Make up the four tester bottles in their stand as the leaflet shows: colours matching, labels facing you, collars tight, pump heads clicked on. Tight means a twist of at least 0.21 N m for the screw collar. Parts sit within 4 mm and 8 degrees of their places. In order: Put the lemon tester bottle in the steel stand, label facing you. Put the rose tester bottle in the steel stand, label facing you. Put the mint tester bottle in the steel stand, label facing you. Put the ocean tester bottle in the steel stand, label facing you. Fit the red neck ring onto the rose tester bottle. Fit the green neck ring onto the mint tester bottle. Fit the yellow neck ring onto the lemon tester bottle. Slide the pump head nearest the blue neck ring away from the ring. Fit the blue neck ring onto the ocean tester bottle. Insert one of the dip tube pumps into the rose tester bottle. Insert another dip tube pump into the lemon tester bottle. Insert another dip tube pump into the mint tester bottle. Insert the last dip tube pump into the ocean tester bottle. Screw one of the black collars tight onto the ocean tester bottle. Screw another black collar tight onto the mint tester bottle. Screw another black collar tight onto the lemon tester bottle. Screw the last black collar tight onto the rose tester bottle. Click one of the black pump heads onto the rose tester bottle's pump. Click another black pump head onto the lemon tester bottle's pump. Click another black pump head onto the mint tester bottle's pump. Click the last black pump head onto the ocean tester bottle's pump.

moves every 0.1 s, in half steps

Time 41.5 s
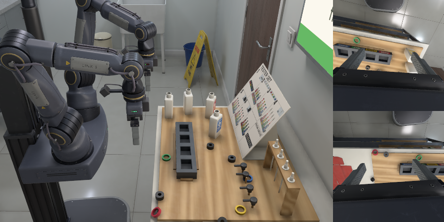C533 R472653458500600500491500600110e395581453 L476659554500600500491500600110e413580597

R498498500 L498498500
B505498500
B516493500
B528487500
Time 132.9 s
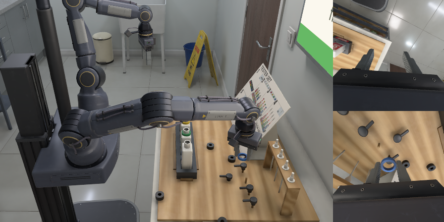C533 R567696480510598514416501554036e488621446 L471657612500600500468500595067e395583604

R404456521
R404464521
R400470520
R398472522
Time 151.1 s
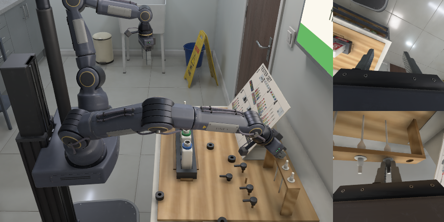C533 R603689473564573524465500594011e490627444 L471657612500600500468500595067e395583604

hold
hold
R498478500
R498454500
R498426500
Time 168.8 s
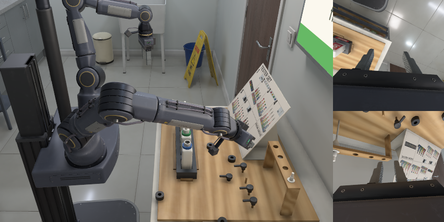C533 R572674469558570543441499581026e464606428 L471657612500600500468500595067e395583604

R589500421500534498500
R591500421500536498500
R588502424498534500500
R588504424500534500500
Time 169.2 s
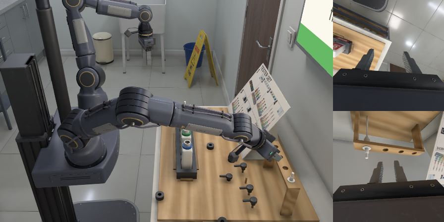C533 R591675453566570527463500593026e475612433 L471657612500600500468500595067e395583604

R576516434500530498500
R560526446500526498500
R536528470500516500500
R512522489
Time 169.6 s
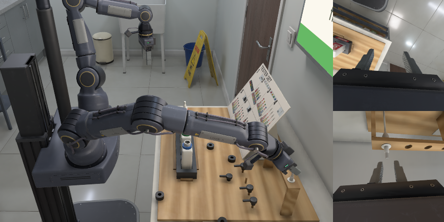C533 R603680443570570517477499597026e485622438 L471657612500600500468500595067e395583604

R498512500498502498500
hold
hold
hold
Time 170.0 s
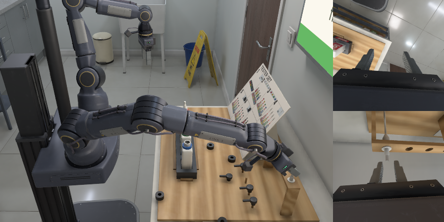C533 R602681444570569516478500597026e485622438 L471657612500600500468500595067e395583604

R500508498
R499518496
R497528497
R498532500502500500475
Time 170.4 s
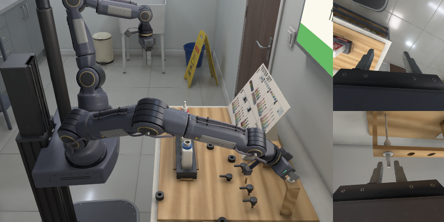C533 R602686443570569516478500597026e485624437 L471657612500600500468500595067e395583604

R498526500
R498512500500500500500
hold
hold
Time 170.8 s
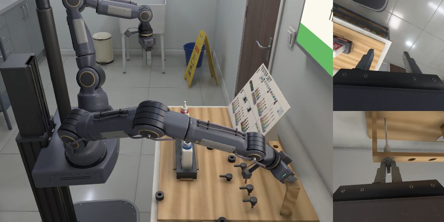C533 R603689443570569516478500597011e486625437 L471657612500600500468500595067e395583604

hold
hold
hold
R498476500
R498454500
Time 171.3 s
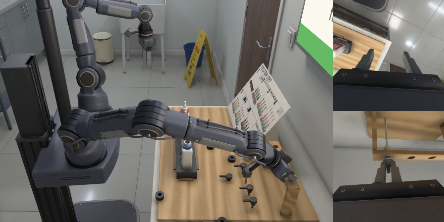C533 R603686443570569516478500597011e486625437 L471657612500600500468500595067e395583604

R498428500
R496418501
R498408500
R498408500
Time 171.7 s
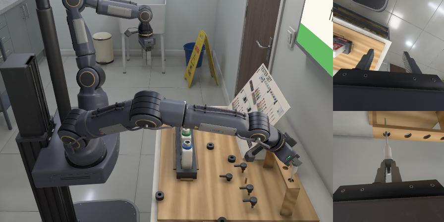C533 R603669443570569516478500597011e484619439 L471657612500600500468500595067e395583604

R498410500
R492412502500498500500
R465428520500490500500
R435452539500480500500
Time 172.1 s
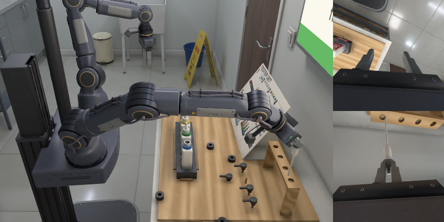C533 R598653446569570519473500596011e481613441 L471657612500600500468500595067e395583604

R411474552500472500500
R402490558500470500500
R399498561500470500500
R399500561500470500500
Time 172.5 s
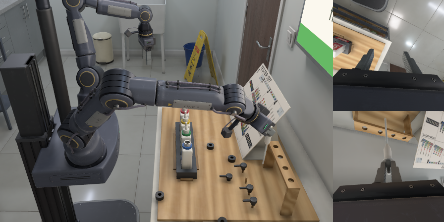C533 R578651457564569533454501589011e464601435 L471657612500600500468500595067e395583604

R400500558500470502500
R398500559500470502500
R398500559500468502500
R398500559502470500500
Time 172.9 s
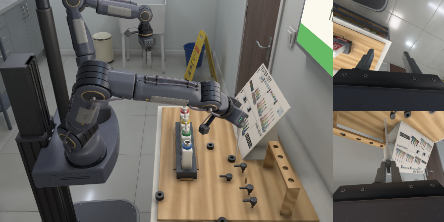C533 R557651469555570546436500577011e450594433 L471657612500600500468500595067e395583604

R398500559502470500500
R398500557500470502500
R396500557500468502500
R396500557500470500500
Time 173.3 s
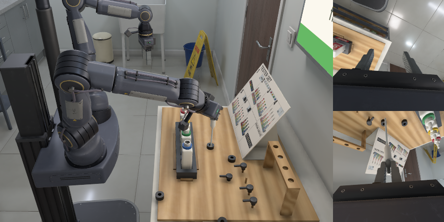C533 R536651481544569557421500562011e437588435 L471657612500600500468500595067e395583604

R398500557500470500500
R402500556500470500500
R425502541500478502500
R454504524500488502500
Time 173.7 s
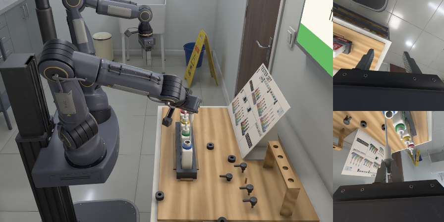C533 R518651491534570563412500547011e427583441 L471657612500600500468500595067e395583604

R480502511502494502500
hold
hold
hold
hold
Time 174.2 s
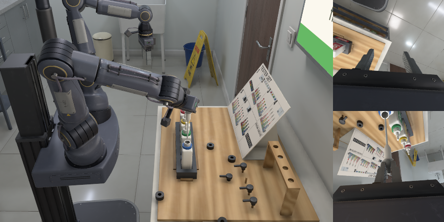C533 R517652492533569564411499546011e426583442 L471657612500600500468500595067e395583604

R498504500
R498512500
R498534500
R498554500
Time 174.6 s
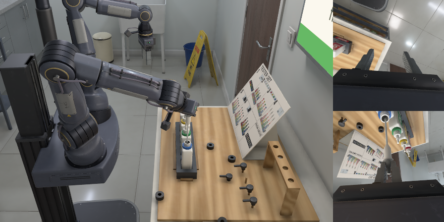C533 R517657492533569564411499546011e427583440 L471657612500600500468500595067e395583604

R498562498
R498564498e530522467
R498566498
R498564498
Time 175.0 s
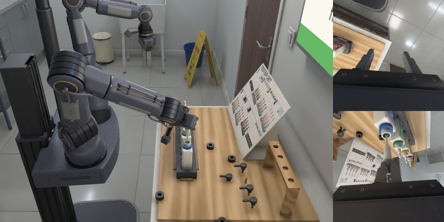C533 R517671492533569564411499546011e434588434 L471657612500600500468500595067e395583604

R498548500
R496532501
R498524500
R498522498
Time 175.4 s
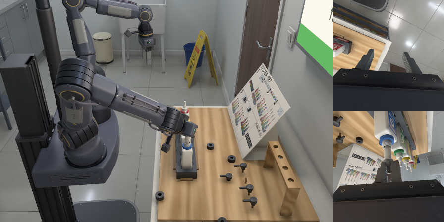C533 R517678492533569564411499546011e439591430 L471657612500600500468500595067e395583604

R498522500
R498524500
R498524500
R496522499
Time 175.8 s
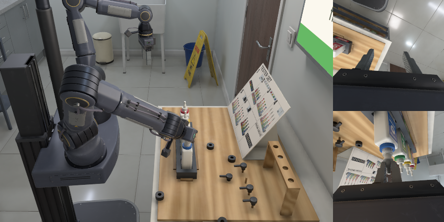C533 R517683492533569564411499546011e442594427 L471657612500600500468500595067e395583604

R498516498
R498510500
R498504500
hold
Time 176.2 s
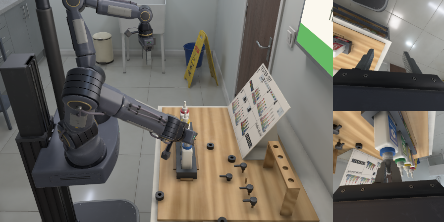C533 R517686492533569564411499546011e444596426 L471657612500600500468500595067e395583604

hold
R498498500500500500512
hold
hold
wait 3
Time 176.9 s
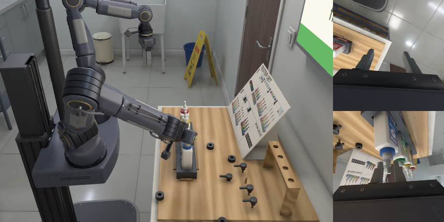C533 R517685492533569564411499546023e444596426 L471657612500600500468500595067e395583604

hold
hold
R498476498
R499454494500498500500
R510450469498496502500
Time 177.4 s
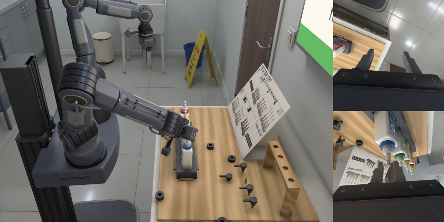C533 R517680491532570564411499545023e441593428 L471657612500600500468500595067e395583604

R522466440497494507524
R530498420498492509500
R532526413498490509500
R530546412498492509500
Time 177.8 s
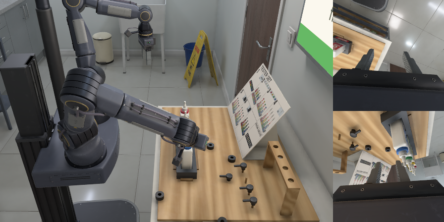C533 R524681474524572565408495540041e443596426 L471657612500600500468500595067e395583604

R529552416495492507500
R529554418495492507500
R531554418495492507500
R530554420496492509500
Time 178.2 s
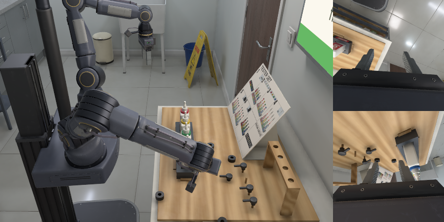C533 R531693456515575564407490534047e453607418 L471657612500600500468500595067e395583604

R529556418496492509500
R528554420495492507500
R529556418495492507500
R530554420495492507500
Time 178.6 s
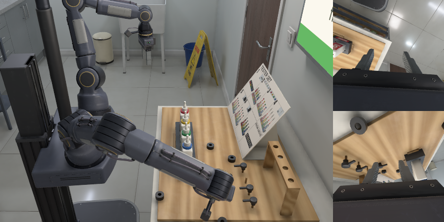C533 R538704439507578563405485528047e463621414 L471657612500600500468500595067e395583604

R530558420495492507500
R529558426495492505500
R526556439495494505500
R517542466497496505500
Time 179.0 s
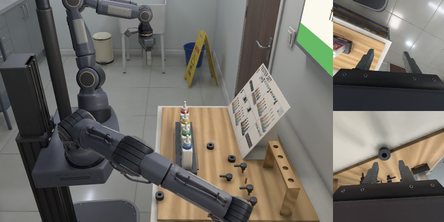C533 R544717424499580560405481524047e474640414 L471657612500600500468500595067e395583604

R506528489497498503500
R502510502
R500502502
hold
R498498500
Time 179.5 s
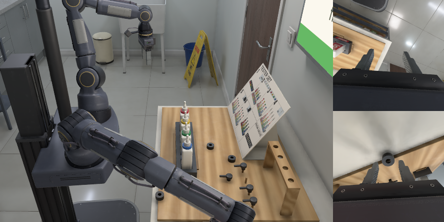C533 R544720424498580560405481523047e477644415 L471657612500600500468500595067e395583604

R498498500498498498500
R498498500491494496500
R498500502484488491500
R497500503479486488500
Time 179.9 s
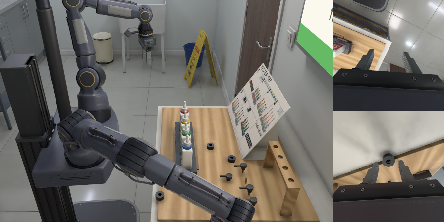C533 R544720424498584555403485520047e476641415 L471657612500600500468500595067e395583604

R496502501479486488500
R498498500486492493500
hold
hold
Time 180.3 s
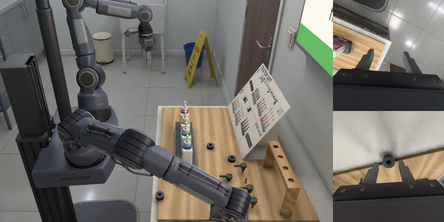C533 R544720424500589546401492515047e475636416 L471657612500600500468500595067e395583604

hold
R499506506504498501500
R499514513509498502500
R499524516
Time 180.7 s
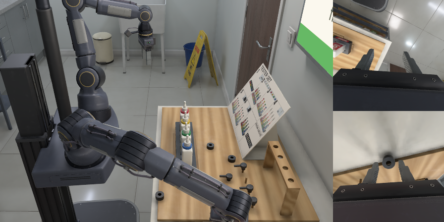C533 R544722425499587548401491514047e476638416 L471657612500600500468500595067e395583604

R498526517502500500472
R497520515
R499508506
hold
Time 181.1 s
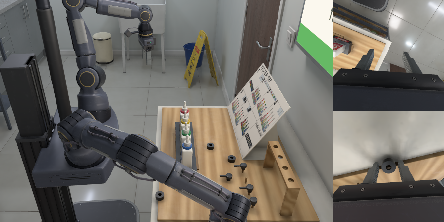C533 R544726428499587549401491514039e477640416 L471657612500600500468500595067e395583604

hold
hold
hold
hold
R497484503498498500500
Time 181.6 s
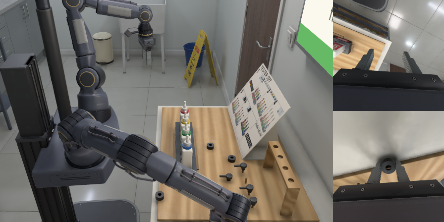C533 R544726427498587549401491514032e477640416 L471657612500600500468500595067e395583604

R495466505496492501500
R487442517492476500500
R480426531489458498500
R473420547485450497500
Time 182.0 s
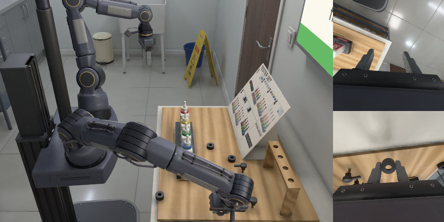C533 R542714432490590542401492493032e476632419 L471657612500600500468500595067e395583604

R468424558485448495500
R464428569484444493500
R462434572486446493500
R463440576486446491500
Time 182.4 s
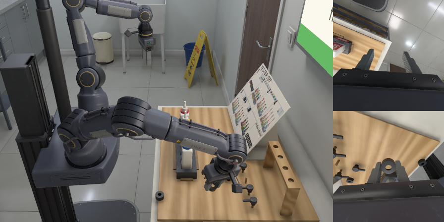C533 R534699446481595526410494456032e473616427 L471657612500600500468500595067e395583604

R464442577487446488500
R464444579489446488500
R466444579489446488500
R466444581491446488500
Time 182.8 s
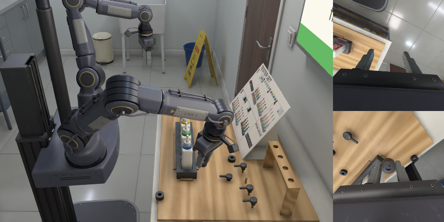C533 R527688463483598510434496425032e467604434 L471657612500600500468500595067e395583604

R466446579493448487500
R467444583495446485500
R467448583497446484500
R466456587499446484500
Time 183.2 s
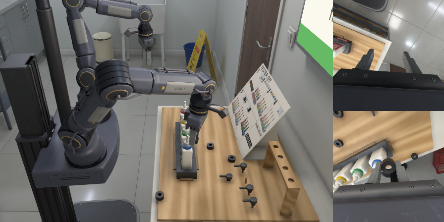C533 R520677480493600501468499405032e461596440 L471657612500600500468500595067e395583604

R467472583499450484500
R476496560499462488500
R488518529501478494500
R495518507502490498500
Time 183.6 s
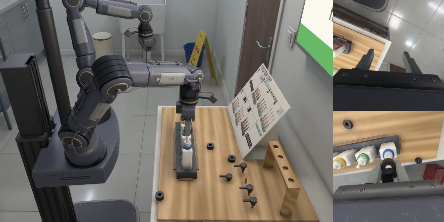C533 R516677491500600500492500400032e460594443 L471657612500600500468500595067e395583604

hold
hold
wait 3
R500500498
hold
